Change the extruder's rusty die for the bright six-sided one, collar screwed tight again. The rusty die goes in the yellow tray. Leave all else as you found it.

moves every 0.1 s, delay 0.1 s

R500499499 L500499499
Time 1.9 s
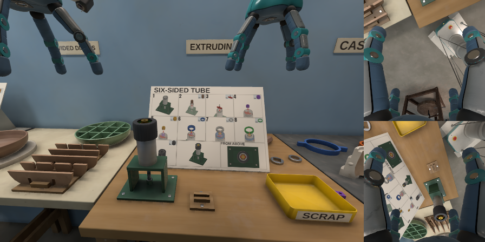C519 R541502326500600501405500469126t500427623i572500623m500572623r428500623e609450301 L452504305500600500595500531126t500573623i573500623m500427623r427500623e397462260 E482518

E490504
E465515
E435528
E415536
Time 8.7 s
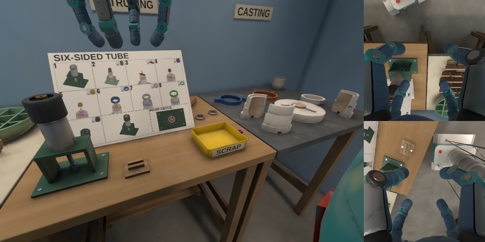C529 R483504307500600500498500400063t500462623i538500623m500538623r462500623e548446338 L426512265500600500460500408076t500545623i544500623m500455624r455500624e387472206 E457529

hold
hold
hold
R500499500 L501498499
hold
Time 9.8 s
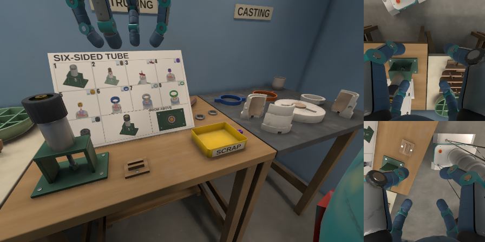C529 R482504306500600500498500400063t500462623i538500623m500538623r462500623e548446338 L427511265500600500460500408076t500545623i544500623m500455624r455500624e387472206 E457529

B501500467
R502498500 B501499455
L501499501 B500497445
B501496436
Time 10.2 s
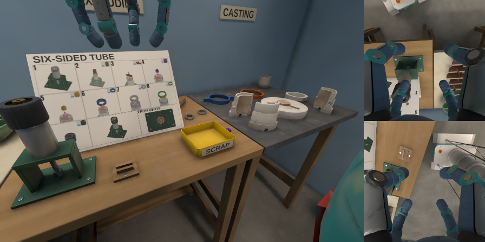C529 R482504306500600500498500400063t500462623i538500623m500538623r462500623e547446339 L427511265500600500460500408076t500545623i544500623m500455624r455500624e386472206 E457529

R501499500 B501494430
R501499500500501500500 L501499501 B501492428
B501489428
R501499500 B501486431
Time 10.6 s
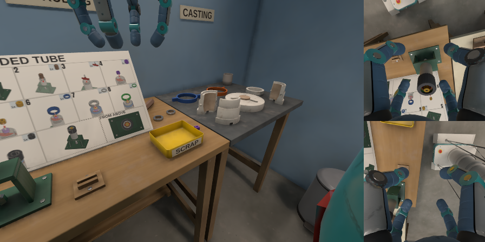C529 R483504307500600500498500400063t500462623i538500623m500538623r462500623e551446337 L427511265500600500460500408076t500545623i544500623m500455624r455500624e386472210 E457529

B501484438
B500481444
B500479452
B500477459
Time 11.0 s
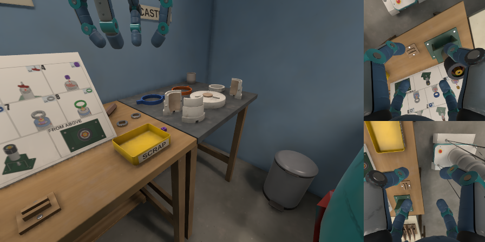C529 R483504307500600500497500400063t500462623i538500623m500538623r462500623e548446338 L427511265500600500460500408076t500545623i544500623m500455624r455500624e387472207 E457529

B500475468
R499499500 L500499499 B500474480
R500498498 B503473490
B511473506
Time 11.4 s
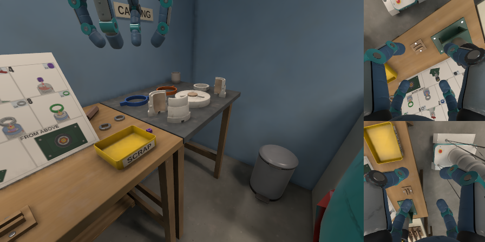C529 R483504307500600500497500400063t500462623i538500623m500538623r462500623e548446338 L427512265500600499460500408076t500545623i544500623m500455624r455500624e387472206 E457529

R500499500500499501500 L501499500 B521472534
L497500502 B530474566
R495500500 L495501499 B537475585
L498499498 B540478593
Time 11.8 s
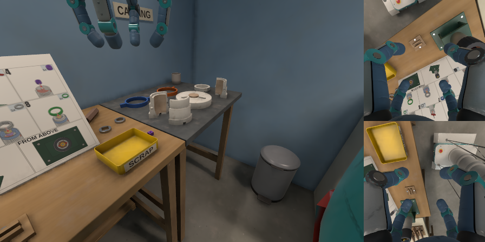C529 R482504307499600500498500400063t500462623i538500623m500538623r462500623e544446340 L427511265500600500460500408076t500545623i544500623m500455624r455500624e385472205 E457529

R500499500 B540481591
B538483585
B532485575
B522486559
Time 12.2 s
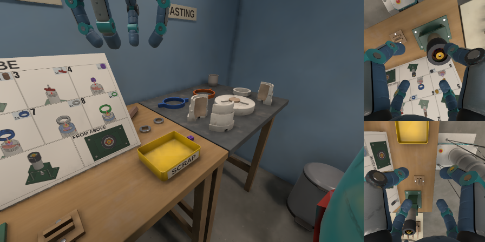C529 R482504306499600500498500400063t500462623i538500623m500538623r462500623e547446338 L426511265500600500460500408076t500545623i544500623m500455624r455500624e387472206 E457529

R503497498500500500500 B511488541
hold
R503497497 L503498498
hold
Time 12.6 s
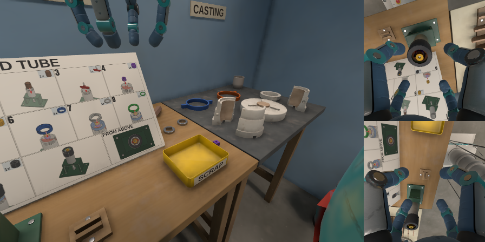C529 R482504306500600500498500400063t500462623i538500623m500538623r462500623e548446338 L426512265500600500460500408076t500545623i544500623m500455624r455500624e387472206 E457529

hold
hold
hold
hold
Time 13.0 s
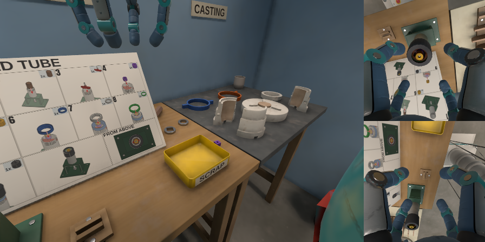C529 R482504306500600500498500400063t500462623i538500623m500538623r462500623e548446338 L427512265500600500460500408076t500545623i544500623m500455624r455500624e387472206 E457529

R501499500
hold
B500500500 E502501
E519503
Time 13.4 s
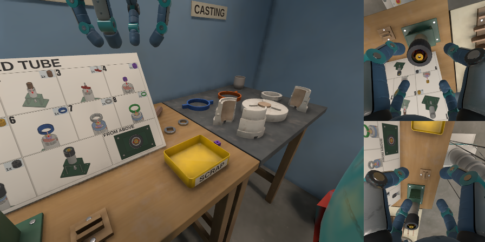C529 R482504306500600500498500400063t500462623i538500623m500538623r462500623e548446338 L427512265500600500460500408076t500545623i544500623m500455624r455500624e387472206 E457529

E548507
E578510
E593512
E586511
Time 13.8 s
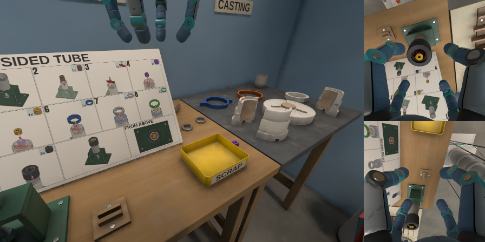C530 R495503309500600500483500402063t500462623i538500623m500538623r462500623e565445330 L434511276500600500446500416076t500545623i544500623m500455624r455500624e385472225 E466530

E558508
hold
hold
hold
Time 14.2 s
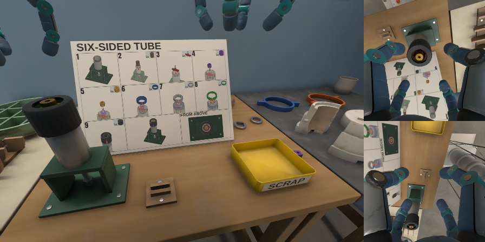C533 R519503307500600500455500410063t500462623i538500623m500538623r462500623e592444308 L451510294500600500425500434076t500545623i544500623m500455624r455500624e390471258 E483532

R500498499
hold
hold
L503508503
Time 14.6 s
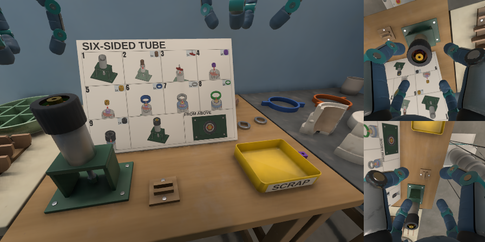C533 R521502307500600500453500411063t500462623i538500623m500538623r462500623e594444306 L453510295500600500423500436076t500545623i544500623m500455624r455500624e390471260 E484532

L506519507
L507529508
L507535507t500496500i496500500m500504500r504500500
L504534504t500490499i486500498m500514498r514500498
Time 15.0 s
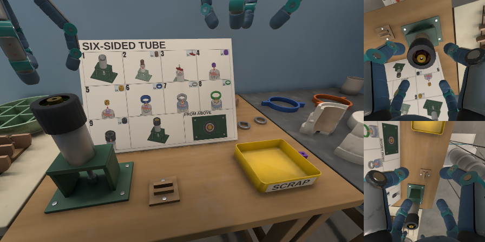C533 R521502307500600500453500411063t500462623i538500623m500538623r462500623e594444305 L455518297500600500423500436076t500545623i544500623m500455624r455500624e392475262 E484532

L502529501t500497500i497500500m500503500r503500500
L500522500t500488497i483500496m500517496r517500496
L500515499t500502500i504500500m500496500r496500500
L500507499i505500501
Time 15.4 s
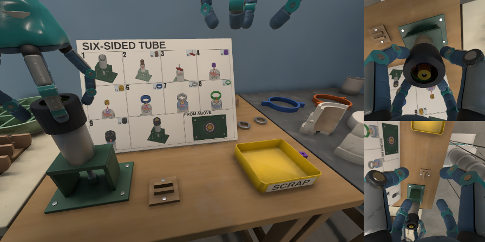C533 R521502307500600500453500411063t500462623i538500623m500538623r462500623e594444306 L456531299500600500423500436060t500538623i536500622m500464623r464500623e393482262 E484532

Lt500506501i507500501m500492501r492500501
R500499499 Li504500501
Lt500496500i496500500m500504500r504500500
Lm500505500r505500500
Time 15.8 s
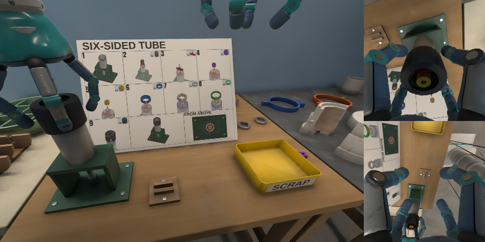C533 R521502307500600500453500412063t500462623i538500623m500538623r462500623e594444305 L456533299500600500423500436068t500541623i541500623m500459623r459500623e393484262 E484532

hold
Lt500495500i495500500m500505500r505500500
Lt500495500i495500500m500505500r505500500
Li499500500
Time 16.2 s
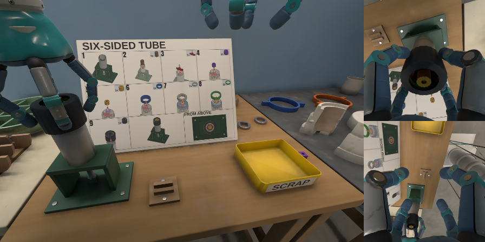C533 R521502307500600500453500411063t500462623i538500623m500538623r462500623e594444306 L456533299500600500423500436058t500536623i536500623m500464623r464500623e393484262 E484532

Lt500499500i499500500m500501500r501500500
Lt500486495i479500493m500521493r520500493
Lt500472487i460500480m500539480r538500480
Lt500463479i451500466m500548466r547500467
Li452500467m500547467
Lr546500468
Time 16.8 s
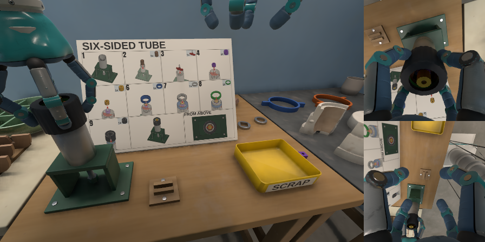C533 R521502307500600500453500411063t500462623i538500623m500538623r462500623e594444306 L456533299500600500423500436052t500533622i534500623m500467623r468500622e393484262 E484532

hold
hold
hold
hold
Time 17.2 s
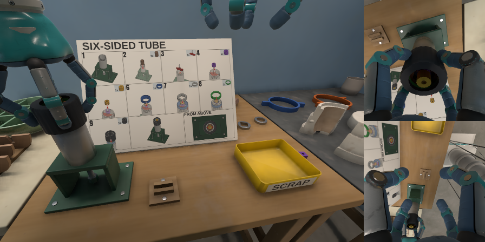C533 R521502307500600500453500411063t500462623i538500623m500538623r462500623e594444306 L456533299500600500423500436051t500532622i533500623m500468622r469500622e393484262 E484532

L501497500
hold
hold
L501497499501489500500
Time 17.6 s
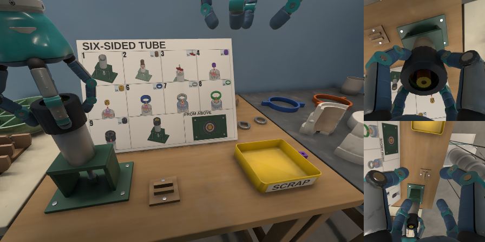C533 R521502307500600500453500411063t500462623i538500623m500538623r462500623e594444306 L456533299500600500423500436051t500532622i533500623m500468622r469500622e393484262 E484532

L501497499501475500500
L501497499500461500500
L501497499500450500500
L501497499500445500500
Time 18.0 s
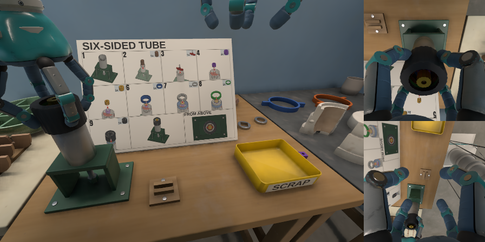C533 R521502307500600500453500411063t500462623i538500623m500538623r462500623e594444305 L456533299500600500441500419051t500532622i533500623m500468622r469500622e393484262 E484532

L501497499501444500500
L501497499501444500500
L501497499500444500500
L501497499500444501500
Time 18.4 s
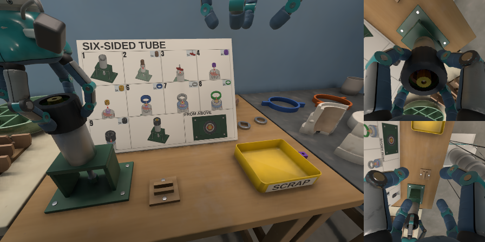C533 R521502307500600500453500411063t500462623i538500623m500538623r462500623e594444306 L456533298501600500528500404051t500532622i533500623m500468622r469500622e393485262 E484532

L501497499500443501500
L501497499501443500500e502507500
L501497499501444500500
L501497500500444500500
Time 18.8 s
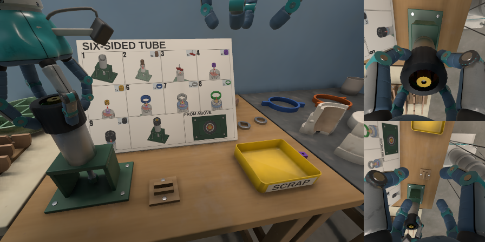C533 R521502307500600500453500411063t500462623i538500623m500538623r462500623e594444306 L456533298500600500590500457051t500532622i533500622m500468622r469500622e394487261 E484532

L502497500500444501500
L502497500500444501500e501494502
L501497500500444500500
L501497500500443500500
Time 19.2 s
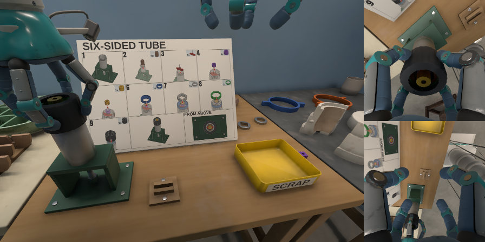C533 R521502307500600500453500411063t500462623i538500623m500538623r462500623e594444306 L456533298500600500593500537051t500532622i533500622m500467622r469500622e394488262 E484532

L501497500500443500500
L501497500500444501500
L501497500500444501500
L501497500500444500500e501498501
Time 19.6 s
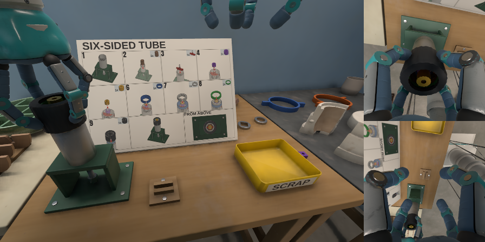C533 R521502307500600500453500411063t500462623i538500623m500538623r462500623e594444306 L456533299500600500535500594051t500532622i533500622m500467622r469500622e394489262 E484532

L501497500500444500500e499490501
L501497500500444500500
L501497500500443500500
L501497500500443500500
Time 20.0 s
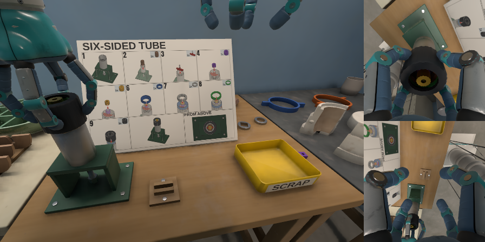C533 R521502307500600500453500412063t500462623i538500623m500538623r462500623e594444306 L456533299500600500454500589051t500532622i533500622m500468622r469500622e394488262 E484532

L501497500500444501500
L501497499500444501500
L501497499500446500500
L501497499500455500500
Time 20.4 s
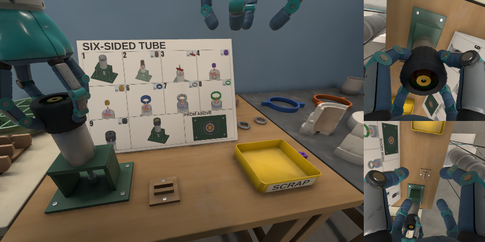C533 R521502307500600500453500411063t500462623i538500623m500538623r462500623e594444306 L456533299500600500406500535051t500532622i533500623m500468622r469500622e395490262 E484532

L501497499500467500500t500473487i461500478m501539478r537500479
L501497499500482500500t500490497i485500496m500515496r515500496
Lt500501500i501500500m500499500r499500500
Lt500502500i502500500m500498500r498500500
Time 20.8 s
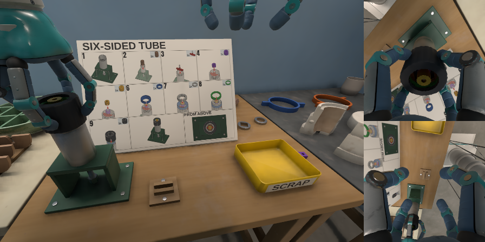C533 R521502307500600500453500411063t500462623i538500623m500538623r462500623e594444306 L456533299500600500403500475052t500533622i534500623m500467623r468500622e395491261 E484532

L501498499500503500500t500502500i502500500m500497500r497500500
L501498499500512500500t500503500i503500500m500497500r497500500
L500498499500524500500t500505500i504500500m500495500r494500500
L500499499500538500500t500505500r495500500
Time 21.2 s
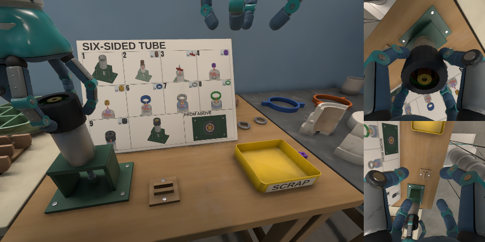C533 R521502307500600500453500411063t500462623i538500623m500538623r462500623e594444306 L456532299500600500402500482059t500537622i537500623m500464623r465500623e395491262 E484532

L500499499500549500500t500503500
L500499499500554500500
L500499498500555500500t500499500
L501499498500556500500
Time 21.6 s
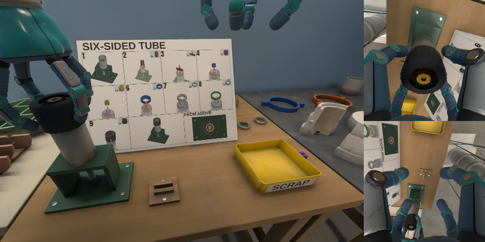C533 R521503307500600500453500411063t500462623i538500623m500538623r462500623e594444306 L456532299500600500412500547067t500541622i540500623m500461623r460500623e394488262 E484532

L501498499500556500500
L500498500500555500500
L499499499500555500500
L500499499500556500500
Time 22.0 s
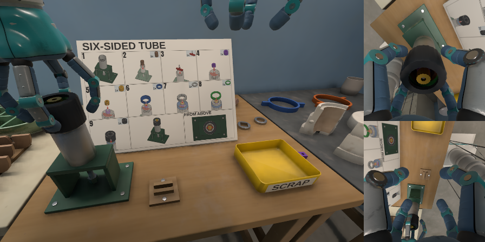C533 R521503307500600500453500411063t500462623i538500623m500538623r462500623e594444306 L456532299500600500465500594066t500540622i540500623m500460623r460500623e394486262 E484532

L501498499500556500500
L500498499500555500500
L500499499500555500500
L500499499500556500500
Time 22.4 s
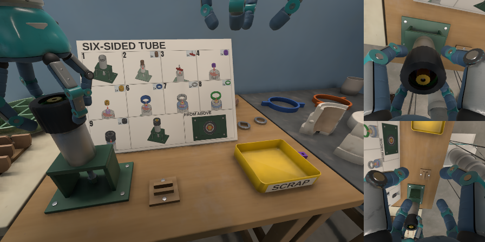C533 R521502307500600500453500411063t500462623i538500623m500538623r462500623e594444306 L456532299500600500554500584066t500540622i540500623m500460623r460500623e393484262 E484532

L500498500499556500500
L501498499499556500500
L501499499500555499500
L500499499500555499500
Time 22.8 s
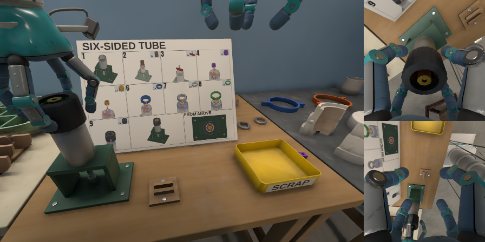C533 R521502307500600500453500411063t500462623i538500623m500538623r462500623e594444306 L456532299500600500596500528066t500540623i540500623m500460623r460500623e394482262 E484532

L499499499500556500500
L500499499500556500500
L501498499500554500500t500496500i496500500m500504500r504500500
L500498500500544500500i495500500
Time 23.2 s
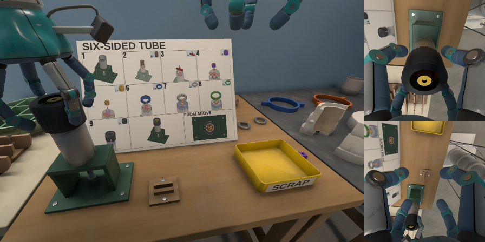C533 R521502307500600500453500411063t500462623i538500623m500538623r462500623e594444306 L456532298500600500579500439066t500540622i540500623m500460623r460500623e393481262 E484532

L500499500500532500500t500496500m500505500r505500500
L500499499500517500500t500496500i495500500m500504500r504500500
Lt500496500i495500500m500505500r504500500
Lt500496500i495500500r499500500
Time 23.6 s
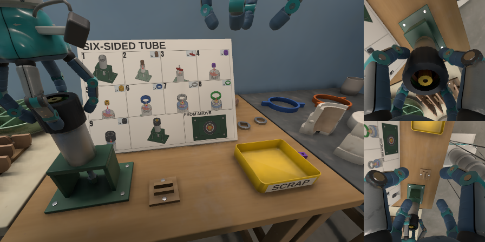C533 R521502307500600500453500411063t500462623i538500623m500538623r462500623e594444306 L456532299500600500541500409058t500536623i535500623m500465623r464500623e393481262 E484532

Lt500500501i499500500m500501500r501500500
L500498499500500500500t500486496i479500493m500521493r522500493
Lt500472488i462500480m500539480r541500480
L500499499500494500500t500464479i453500466m500548466r549500467
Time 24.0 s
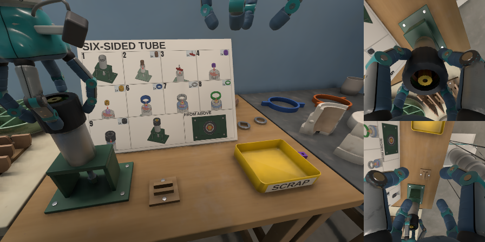C533 R521502307500600500453500411063t500462623i538500623m500538623r462500623e594444306 L456532299500600500541500409056t500535623i534500623m500465623r464500623e393481262 E484532

L500498499500483500500m500547468r547500468
L500498500500469500500i454500467
L500498500500455500500t500466481i454500468
L500498500501447500500
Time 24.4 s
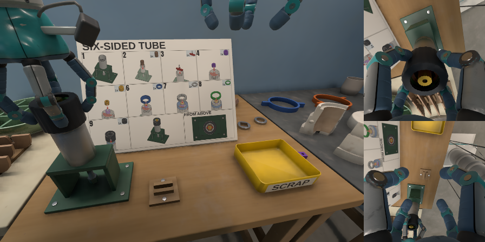C533 R521502307500600500453500411063t500462623i538500623m500538623r462500623e594444306 L456533299500600500562500422051t500532622i531500622m500468622r467500622e393481262 E484532

L499498500501445500500
L499498500500444500500
L499498500500444500500
L499498499501444500500
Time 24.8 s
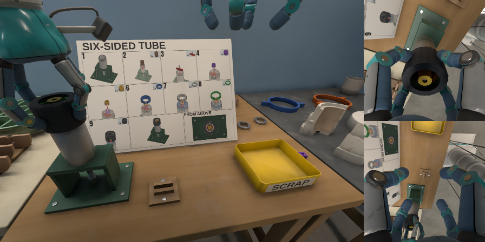C533 R521502307500600500453500411063t500462623i538500623m500538623r462500623e594444306 L456532299500600500598500480051t500532622i531500622m500468622r467500622e393482262 E484532

L499498499501444501500
L499498499500445501500
L499498499500445500500
L499498499500444500500e498507498
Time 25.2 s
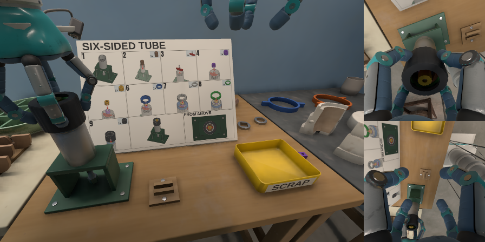C533 R521502307500600500453500411063t500462623i538500623m500538623r462500623e594444306 L455532299500600500575500566051t500532622i531500622m500468622r467500622e393483262 E484532

L499498498500444500500
L499498498500444501500
L499498498500444501500
L500498498500444501500
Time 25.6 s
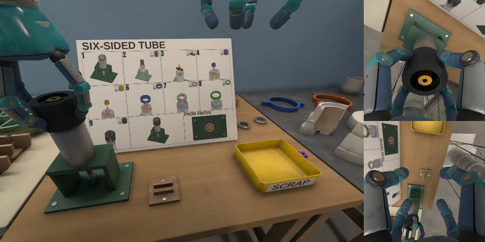C533 R521502307500600500453500411063t500462623i538500623m500538623r462500623e594444305 L455532298501600500502500600051t500532622i531500622m500468622r467500622e393485261 E484532

L500498498500445501500
L500498498500445501500
L500498498500444501500
L500498498500444500500
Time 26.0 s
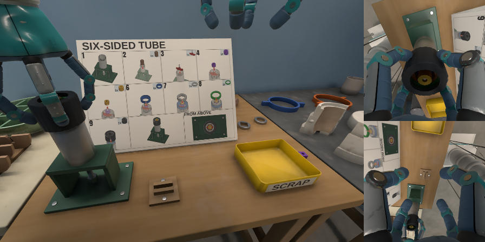C533 R521502307500600500453500412063t500462623i538500623m500538623r462500623e594444305 L455532298500600500428500569051t500532622i531500622m500468622r467500622e393487261 E484532

L501498498500445500500
L501498498500451501500
L501498498500461501500
L501498498500475500500t500481493i473500489m500528489r528500489
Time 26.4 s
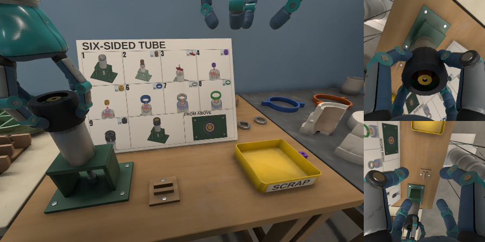C533 R521502307500600500453500411063t500462623i538500623m500538623r462500623e594444305 L456532298500600500400500497051t500532622i531500622m500468622r467500622e394489261 E484532

L500498498500489500500t500501500i499500500m500501500r501500500
Lt500501500i501500500m500499500r499500500
Lt500502500i502500500m500498500r498500500
L500499499499507500500t500503500i503500500m500497500r498500500
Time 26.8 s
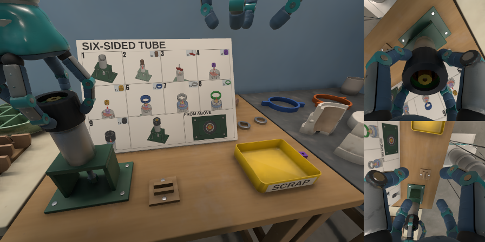C533 R521502307500600500453500411063t500462623i538500623m500538623r462500623e594444305 L456532298500600501403500475056t500534622i533500623m500466623r464500623e394489261 E484532

L500499499499518500500t500505500i506500500m500495500r496500500
L501498500500531500500m500495500r496500500
L500498500500544500500r497500500
L500499500500553500500m500498500
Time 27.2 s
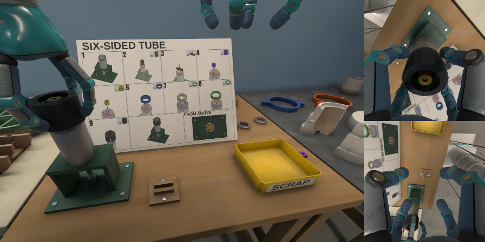C533 R521502307500600500453500411063t500462623i538500623m500538623r462500623e594444306 L456532298500600500400500500064t500539622i538500623m500461623r461500623e394488262 E484532

L500499500500555499500
L500498500500555499500i501500500
L500498499500556500500
L500499499500556500500
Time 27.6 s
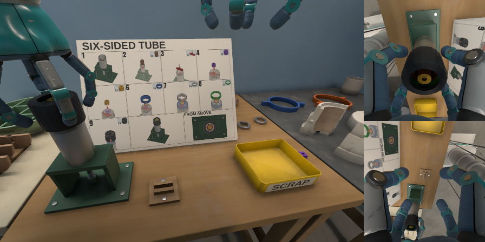C533 R521502307500600500453500411063t500462623i538500623m500538623r462500623e594444306 L456532298501600500430501571067t500540622i539500623m500460623r460500623e393486262 E484532

L500499499500555500500
L500498499500555500500
L501498499500556500500
L501499499500556500500
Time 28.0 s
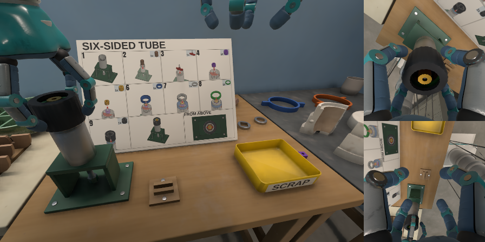C533 R521502307500600500453500411063t500462623i538500623m500538623r462500623e594444306 L455532298500600500495500600067t500540622i540500623m500460623r460500623e393484262 E484532

L500499499500556500500
L500498499500556499500
L500498499500555499500
L500499499500555500500
